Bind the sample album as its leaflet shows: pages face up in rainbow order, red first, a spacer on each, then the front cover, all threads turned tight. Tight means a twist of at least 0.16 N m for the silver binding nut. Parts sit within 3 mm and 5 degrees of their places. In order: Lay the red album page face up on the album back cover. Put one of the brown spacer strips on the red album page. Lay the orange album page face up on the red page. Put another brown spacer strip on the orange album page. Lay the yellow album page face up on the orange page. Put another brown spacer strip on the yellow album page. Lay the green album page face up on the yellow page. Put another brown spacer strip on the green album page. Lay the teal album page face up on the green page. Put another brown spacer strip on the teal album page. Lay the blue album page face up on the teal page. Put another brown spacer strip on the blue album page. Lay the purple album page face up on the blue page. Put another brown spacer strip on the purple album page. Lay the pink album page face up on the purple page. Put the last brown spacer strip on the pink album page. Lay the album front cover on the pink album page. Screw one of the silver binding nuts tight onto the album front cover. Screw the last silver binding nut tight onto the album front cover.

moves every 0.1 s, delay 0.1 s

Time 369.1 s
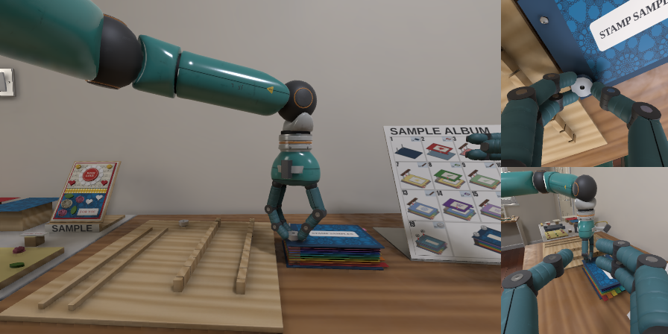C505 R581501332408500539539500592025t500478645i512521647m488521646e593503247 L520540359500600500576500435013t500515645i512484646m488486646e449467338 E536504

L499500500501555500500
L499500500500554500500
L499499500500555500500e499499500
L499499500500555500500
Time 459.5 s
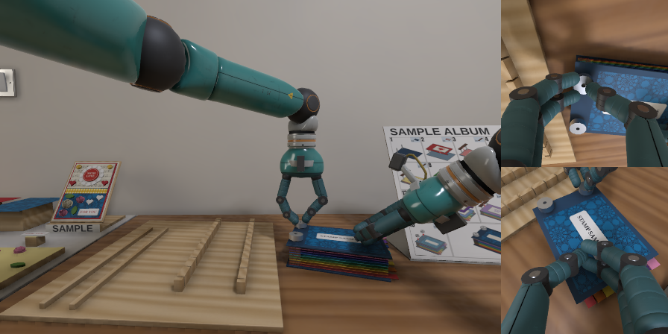C505 R550539353447564556572500569000t500496645i512504646m488504646e580517248 L527538378500600500596500474005t500510643i512487645m488488645e465469337 E536504

L500508501500521500500
L500508500500538500500
L500508500500528500500
hold
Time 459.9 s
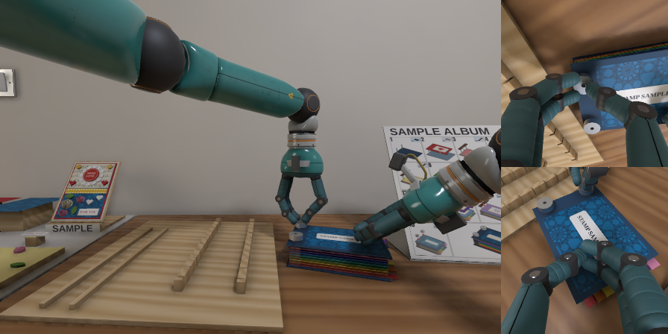C505 R550539353447564555572500569000t500496645i512504646m488504645e580517248 L527538378500600500583500444005t500510643i512487646m488488645e465469337 E536504

hold
hold
L500508500500521500500
L500508500500538500500
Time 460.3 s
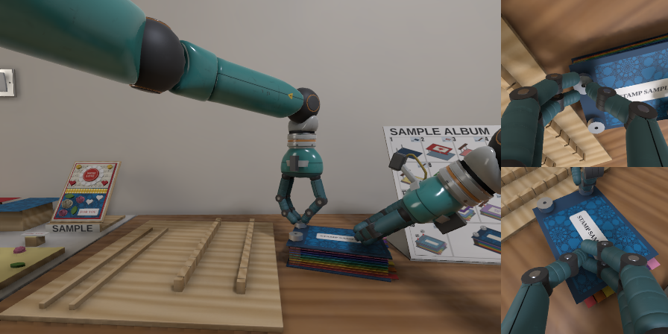C505 R550539353447564555572500569000t500496645i512504646m488504645e580517248 L527538378500600500578500438005t500510643i512487646m488488645e465470337 E536504

Rt500502499 L500508500500528500500
hold
hold
hold
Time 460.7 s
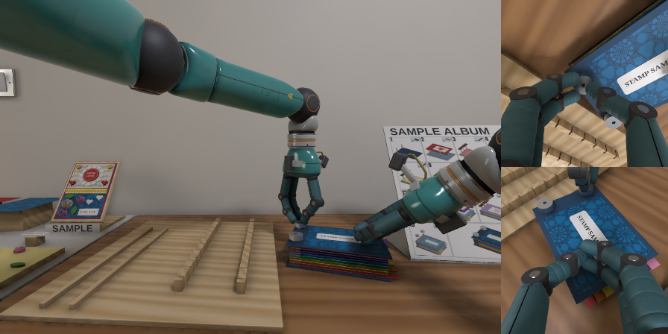C505 R550539353447564555572500569000t500495645i512504646m488504645e580517248 L527538378500600501554501416005t500510643i512487646m488488645e465470337 E536504

L500508500500521500500
L500508500500538500500
L500508500499528500500
L500508500499511500500
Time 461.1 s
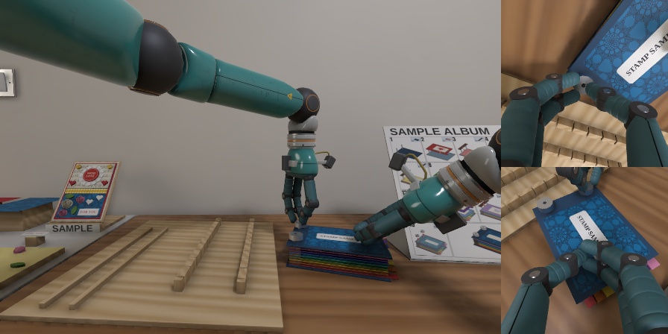C505 R550539353447564555572500569000t500495645i512504646m488504645e580517248 L527538378500600500522500402005t500510643i512487646m488488645e464470337 E536504

L500508500
hold
L500508500500503500500
L500508500500520500500
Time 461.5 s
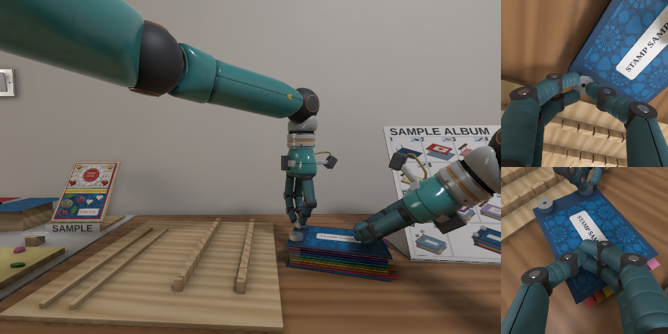C505 R550539353447564555572500569000t500495645i512504646m488504645e580517248 L527538378500600500519500402005t500510643i512487646m488488645e464471337 E536504

L499508500500536500500
L499508500500527500500
L500508500499511500500
hold
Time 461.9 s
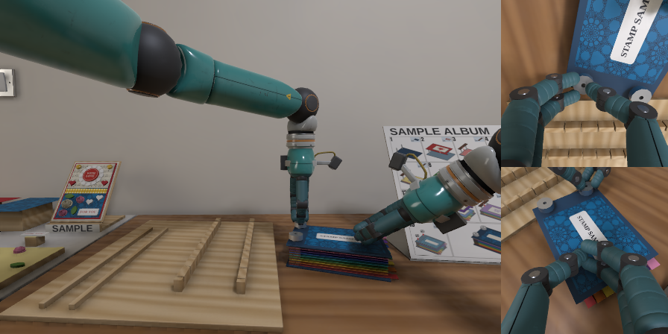C505 R550539353447564555572500569000t500495645i512504646m488503645e580517248 L527538378500600501484501401005t500510643i512487646m488488645e464471337 E536504

hold
L499508500500520500500e499499500
L499508500500537500500
L499508500500528501500
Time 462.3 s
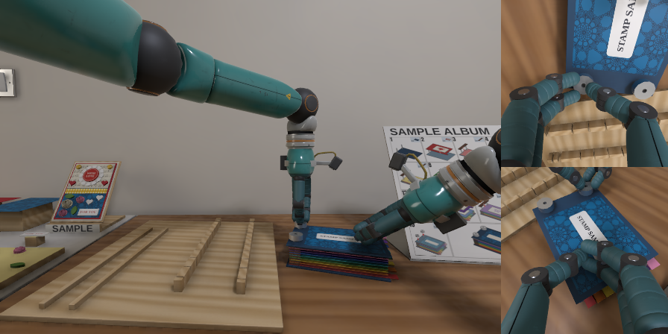C505 R550539353447564555572500569000t500495645i512504646m488503645e580517248 L527538378501600501458501409005t500510643i512487646m488488645e464470337 E536504

hold
hold
L499508500499501500500
hold
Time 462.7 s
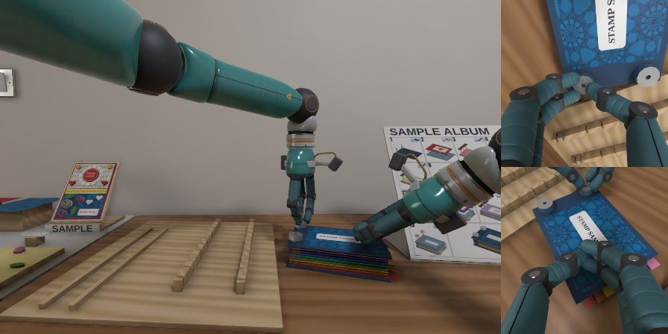C505 R550539353447564555572500569000t500495645i512504646m488503645e580517248 L527538378500600501450501413005t500510643i512486646m488488645e464470337 E536504

hold
L499508500500519501500
L499508500500536501500
L499508500499527500500
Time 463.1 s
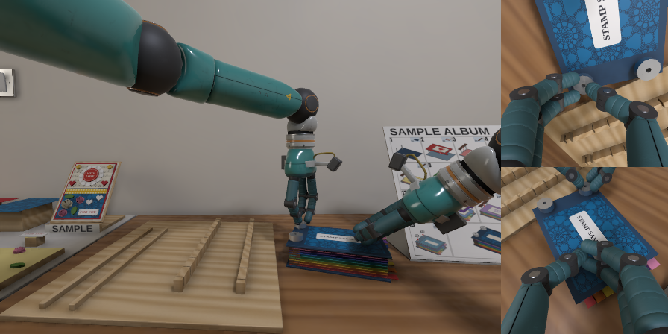C505 R550539353447564555572500569000t500495645i512504646m488503645e580517248 L527538378500600501429501430005t500510643i512486646m488488645e464471337 E536504

L499508500499510500500
hold
hold
Rt500502499 L499504500t500482490i500517492m500516493
L499501500t500494497i500506497m500505497
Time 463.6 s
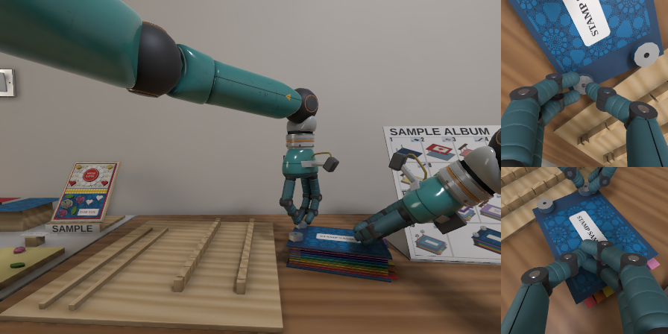C505 R550539353447564556572500569000t500495645i512504646m488503645e580517248 L527538378500600500423501436005t500510643i512486646m488488645e464471337 E536504

Lt500510502i500494500m500493501
L499500500500499500500t500516503i500489501m500488502
Rm500501501 L499498500500492500500t500518503i500488501m500486502
Rt500502499 L501497500500483500500i500493501m500492501
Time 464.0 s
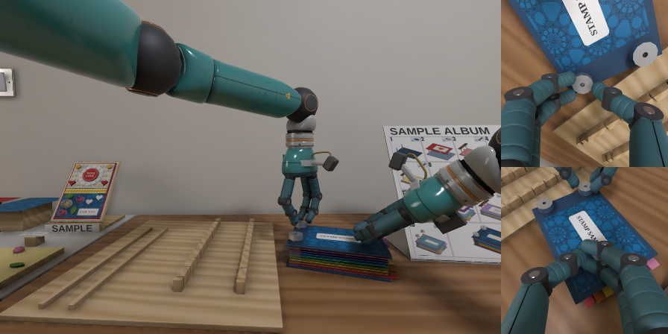C505 R550539353447564555572500569000t500495645i512504646m488503645e580517248 L526538378500600500425500434023t500520645i512480646m488480646e463471337 E536504

L501498500499472500500t500503500m500497500
L501499499499461500500
L501499500500452501500
L501500500500446501500
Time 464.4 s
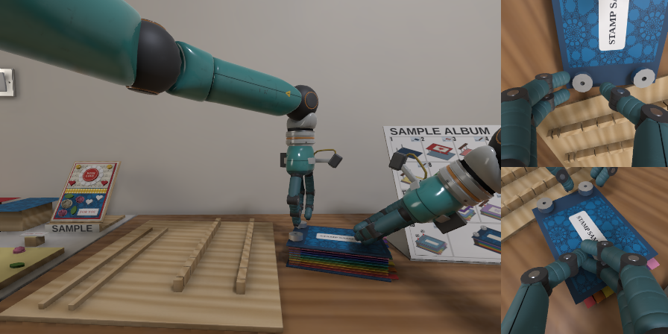C505 R550539353447564555572500569000t500495645i512504646m488503645e580517248 L526537377500600500464500407034t500526645i512475647m488475647e463470337 E536504

L502501500499443500500
L502501500499443500500
L501501501500443500500
L501501501500443500500e502495500
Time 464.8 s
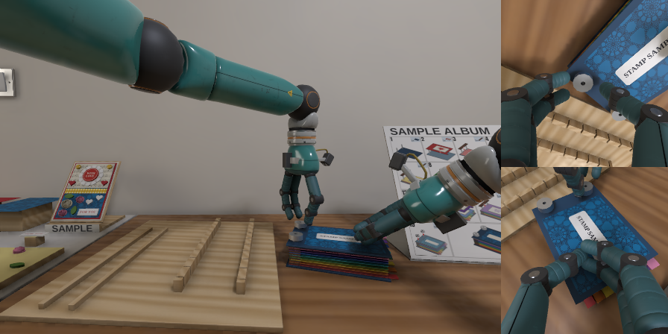C505 R550539353447564555572500569000t500495645i512504646m488503645e580517248 L527537377500600500547500412034t500526645i512475647m488475647e464470337 E536504

L501500501499443500500
L501500501499444500500
L500503501500449500500
L500504501500456500500
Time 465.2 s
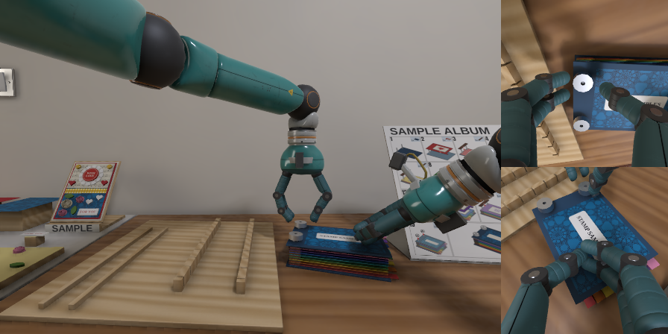C505 R550538353447564555572500569000t500495645i512504646m488503645e580517248 L527537378500600500597500476034t500526645i512475647m488475647e465468337 E536504

L500505501499466500500
L500506501499477501500
L500505501500489501500
Rt500501499
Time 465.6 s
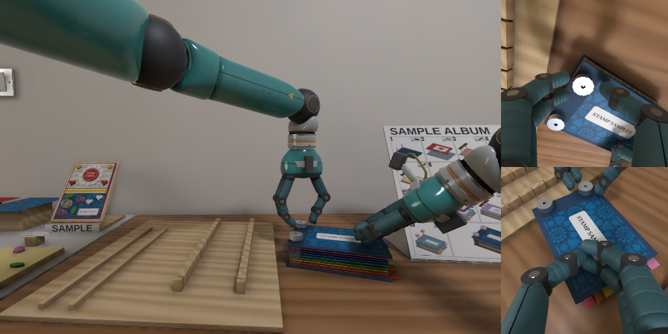C505 R550538353447564555572500569000t500495645i512504646m488503645e580517248 L527539378500600500598500521034t500526645i512475647m488475647e466469337 E536504

L500500500500499500500
hold
Rt500502499i500498500
Lt500497500i500504500m500504500
Lt500496500i500505500m500505500
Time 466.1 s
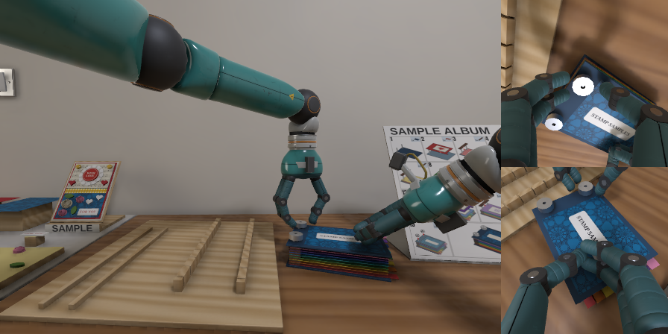C505 R550538353447564555572500569000t500495645i512504646m488503645e580517248 L527539378500600500597500522034t500526645i512475647m488475647e466469337 E536504

Ri500498499 Lt500496500i500505500m500505500
Lt500496500i500505500m500505500
Lt500496500i500505500m500505500
Lt500496500i500505500m500505500
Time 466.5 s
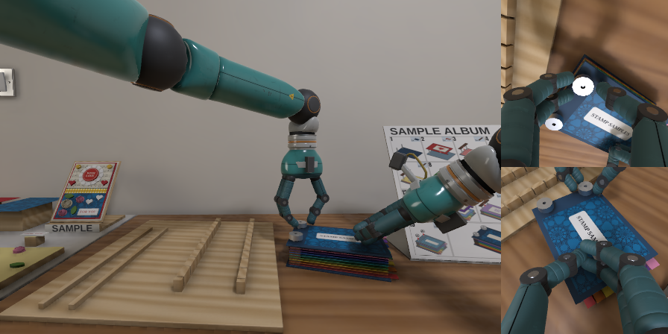C505 R550538353447564555572500569000t500495645i512503646m488503645e580517248 L527539378500600500598500522024t500522645i512481647m488480647e466469337 E536504

Lt500496500i500501500m500505500
L501501500t500501500i500501499m500501499
Lt500490496i500509496m500508496
Lt500480491i500517493m500516493
Lt500477489i500520492m500519492
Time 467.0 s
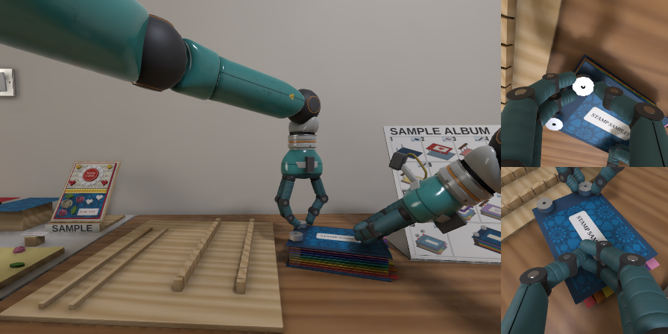C505 R550539353447564555572500569000t500495645i512503646m488503645e580517248 L527539378500600500598500522017t500518645i512483646m488484646e466469337 E536504

hold
L501503500500502500500t500486493i500515494m500514494
L501504500500507500500t500485493m500515494
L501506500500515500500i500516494
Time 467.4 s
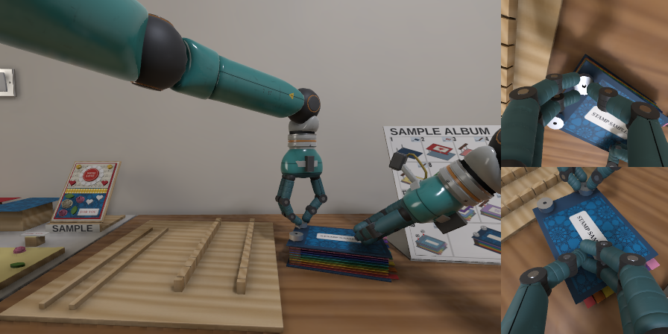C505 R550539353447564555572500569000t500495645i512503646m488503645e580517248 L527538378500600500598500520006t500511642i512487645m488488645e466469337 E536504

L501506500500524500500t500484491m500516493
L501506500500528500500t500483491i500517493
L501506500500520500500
Lt500481490i500518492m500517492
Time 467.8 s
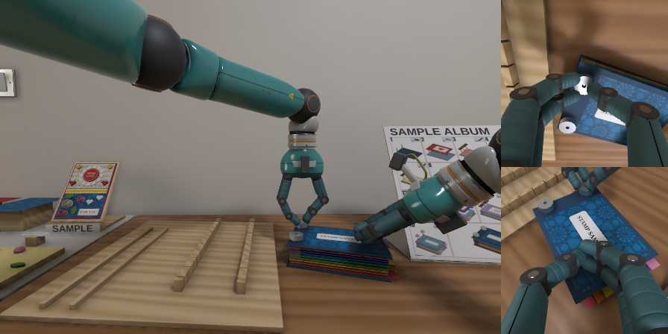C505 R550539353447564556572500569000t500495645i512503646m488503645e580517248 L527538378500600501599500487006t500511642i512487645m488488645e465469337 E536504

hold
Lt500480489i500519491m500519491
L501507500499502500500
L501507500499507500500
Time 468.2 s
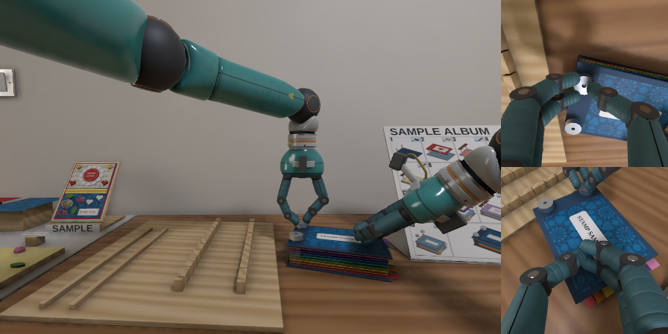C505 R550539353447564556572500569000t500495645i512503646m488503645e580517248 L527538378500600501599500484006t500511642i512487645m488488645e465469337 E536504

L501508500500514500500
L501508499500523500500
L501508499500527500500
Rt500503499 L501508499500519500500
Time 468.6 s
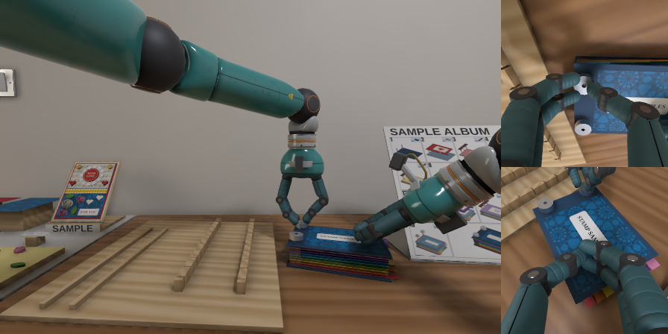C505 R550539353447564556572500569000t500495645i512503646m488503645e580517248 L527538378500600501589500455006t500511642i512487645m488488645e465470337 E536504

hold
L501508499499502500500
hold
hold
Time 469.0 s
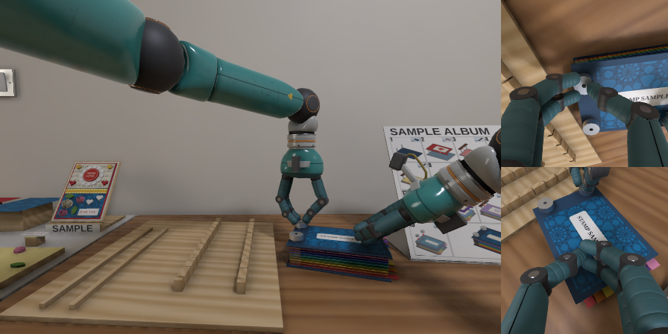C505 R550538353447564556572500569000t500495645i512503646m488503645e580517248 L527538378500600501586500450006t500511642i512487645m488488645e465470337 E536504

L501508499500521501500
L501508499500538500500
L500508499499528500500
L501508499499511500500
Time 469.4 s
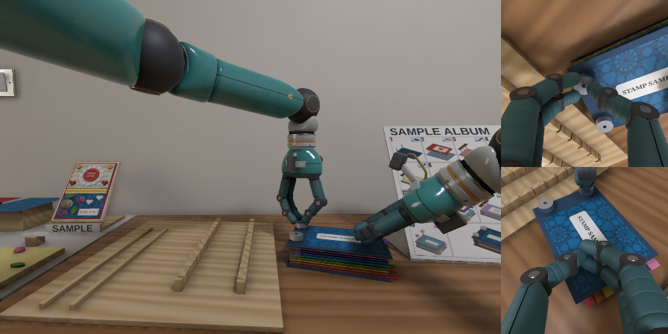C505 R550538353447564556572500569000t500495645i512503646m488503645e580517248 L527538378500600501566500425006t500511642i512487645m488488645e465470337 E536504

hold
hold
L500508499500521500500
L500508498500538500500
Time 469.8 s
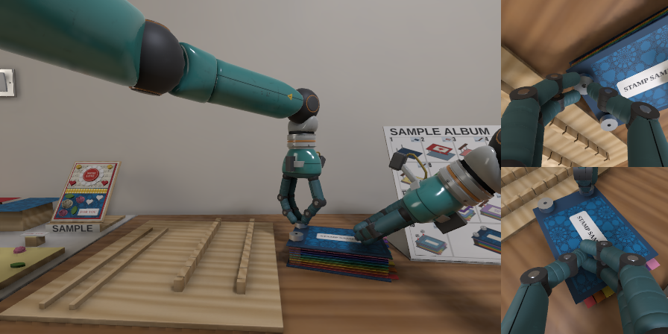C505 R550538353447564556572500569000t500495645i512503646m488503645e580517248 L527538378500600501553500415006t500511642i512487645m488488645e465470337 E536504

L500508499500528501500
hold
L500508499499503500500
L500508499499501500500
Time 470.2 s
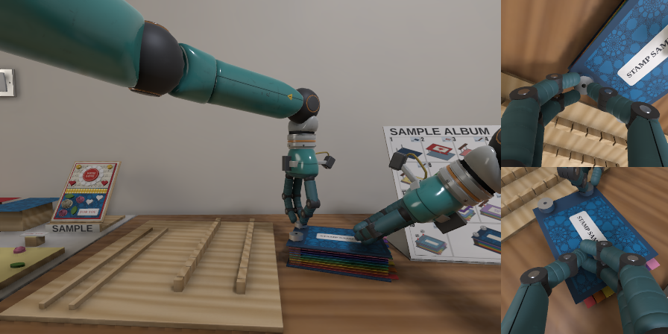C505 R550538353447564556572500569000t500495645i512503646m488503645e580517248 L527538378500600501531501405006t500511642i512487645m488488645e465471337 E536504

hold
L500508498500504501500
L500508498500521501500e501500500
L500508499500536500500
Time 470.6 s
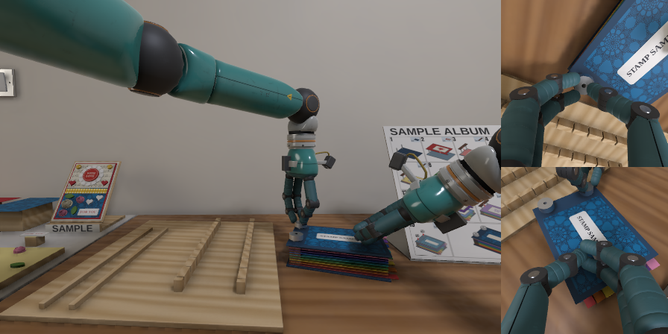C505 R550538353447564555572500569000t500495645i512503646m488503645e580517248 L527538378500600501525501403006t500511642i512487645m488488645e464471337 E536504

L500508499499527500500
L500508499499510501500
hold
hold
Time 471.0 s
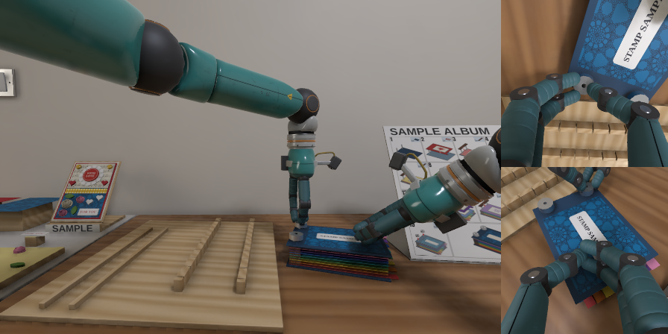C505 R550538353447564556572500569000t500495645i512503646m488503645e580517248 L527538378500600500495500400006t500511642i512487645m488488645e465470337 E536504

L499508498500521500500
L499508498500538500500
L500508499499529500500
hold
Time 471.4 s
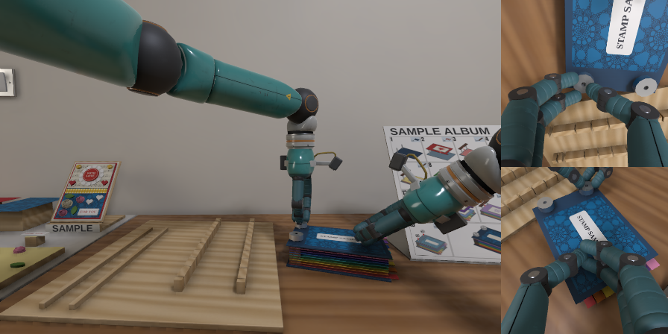C505 R550539353447564555572500569000t500495645i512503646m488503645e580517248 L527538378500600501463501407006t500510642i512485646m488490645e464470337 E536504

hold
hold
R500501500t500499500i500501500m500503501 L501505499t500485492i500518492m500513493
R500498500t500485502i500515502m500516503 L500502500t500501499i500502498m500497499
R501493499t500476501i500526501m500524502 L500501500t500521504i500484501m500479502
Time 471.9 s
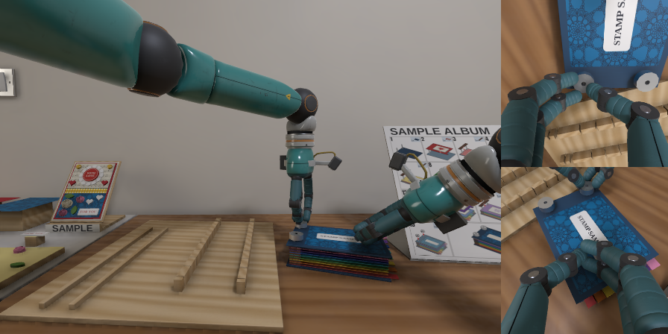C505 R550538352447564555572500570000t500494645i512504646m488504646e580517248 L527538378500600500460500408006t500511642i512485646m488490645e464471337 E536504

R502487498t500470500i500530500m500527501 L500499499t500528503i500477501m500476502
R503476494i500522499m500522499 L500495499500499500500t500530503i500477501m500476502
R505467489t500488499m500514499 L500488499501497500500t500514500i500488500
R507465479 L498477497500494500500t500504500m500493500
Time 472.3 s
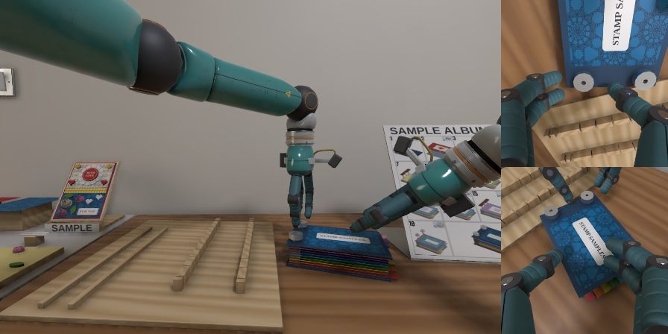C505 R551530350447564555572500569053t500464646i512534647m488533647e582516247 L526536378500600500461500408057t500539645i512464646m488466647e464470337 E536504

R509469470 L494467494500490500500t500499500
R509474467i500501500 L488463488500487500500
R508478469 L483464482500487500500
R506485477 L479466479499487500500
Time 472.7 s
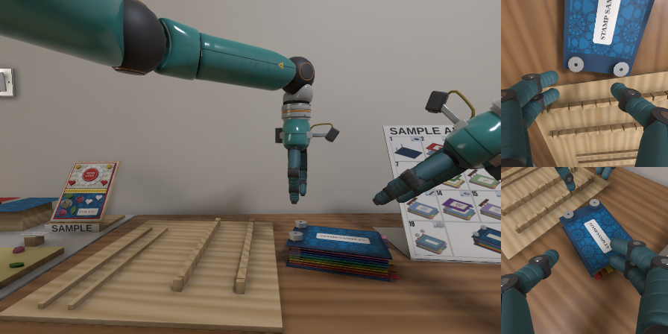C505 R555517338447564556572500569059t500461645i512537647m488538647e589516242 L523522374500600501476501403061t500540645i512462646m488462647e458463337 E536504

R504491486 L478467478499487501500e472479497
R502496494 L480469479499488501500e474480496
L482472481499489500500e477485495
L487481486499492500500e484489496
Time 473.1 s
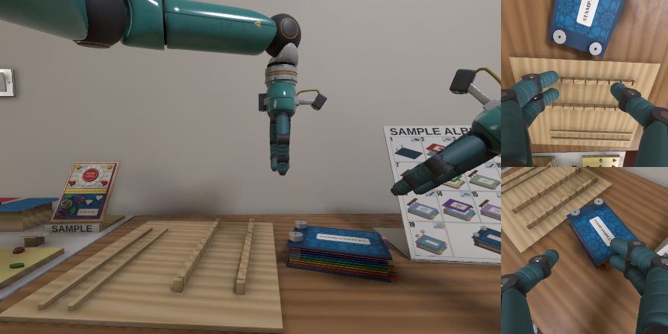C505 R557513333447564555572500569059t500461645i512537647m488538647e593517238 L514508365500600501494501400060t500540645i512462646m488462647e445454336 E536504

L492488492499495501500e491494497
L497494497
hold
L500499500500500500500
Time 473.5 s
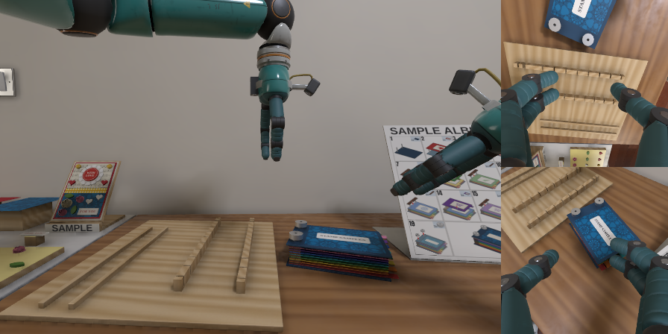C505 R557513333447564555572500569059t500461645i512537647m488538647e593516239 L510503362500600500501500400060t500540645i512462646m488462647e440451335 E536504

hold
hold
hold
hold
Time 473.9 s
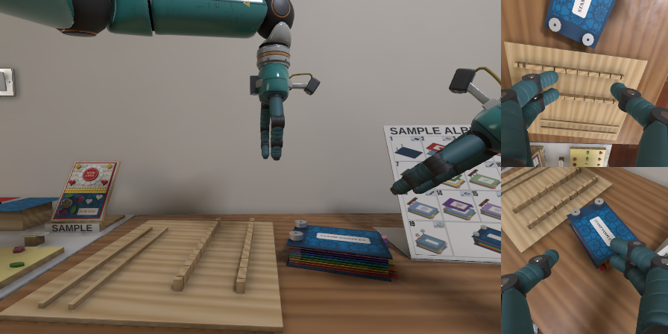C505 R556513333447564555572500569059t500461645i512537647m488538647e593516239 L510503361500600500501500400060t500540645i512462646m488462647e440451335 E536504

hold
hold
hold
hold
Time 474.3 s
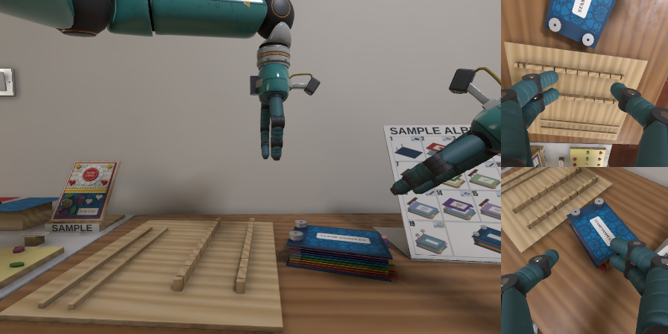C505 R556513333447564555572500569059t500461645i512537647m488538647e593516239 L510503361500600500501500400060t500540645i512462646m488462647e440451335 E536504

hold
hold
hold
hold
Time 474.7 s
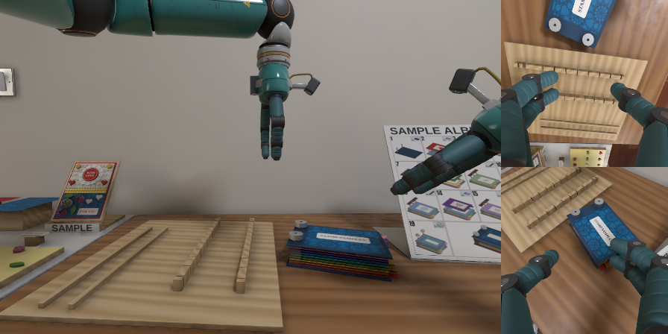C505 R556513333447564555572500569059t500461645i512537647m488538647e593516239 L510503361500600500501500400060t500540645i512462646m488462647e440451335 E536504

done
